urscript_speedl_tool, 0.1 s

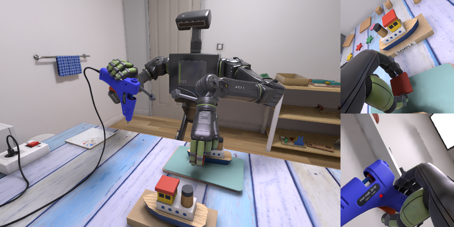R -173 89 535, -42 14 -90, 46 -82 -34, 44, tips 18 8 124, 21 65 125, 4 68 126, -13 71 122, -27 65 109. L 82 299 437, 0 100 0, 22 0 98, 38, tips 14 -21 124, 24 -73 126, 6 -76 124, -10 -40 60, -21 -39 55. Base. Camera 370, 0 34 94, 100 0 0

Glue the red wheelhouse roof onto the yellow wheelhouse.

speedl(in_tool([0.059, 0.035, -0.005, 0.05, 0.14, -0.05]), a=5) # right
rq_move(178) # right
set_thumb([0.000, 0.000, 0.000]) # right
set_index([0.000, 0.000, 0.000]) # right
set_middle([0.000, 0.000, 0.000]) # right
set_ring([0.000, 0.000, 0.000]) # right
set_little([0.000, 0.000, 0.000]) # right
speedl(in_tool([-0.018, 0.009, -0.190, 0.01, 0.01, 0.07]), a=5) # left
rq_move(191) # left
set_thumb([0.000, 0.000, 0.000]) # left
set_index([0.000, 0.000, 0.000]) # left
set_middle([0.000, 0.000, 0.000]) # left
set_ring([0.008, -0.009, -0.015]) # left
set_little([-0.004, -0.011, -0.012]) # left
set_base([0.000, 0.000, 0.00])
